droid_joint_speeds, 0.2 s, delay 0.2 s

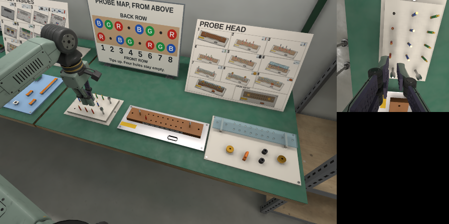R joints -83 102 84 92 77 95 75, 661 314 96, 0 0 -100, 100 9 0, 14. Torso joints 585. Base. Camera 280 -122 621, 60 20 -77, 30 -95 -1

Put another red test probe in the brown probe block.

[-0.02, -0.08, 0.08, -0.24, 0.09, -0.04, 0.28, 0.88, 0.000, 0.000, 0.000, 0.00]
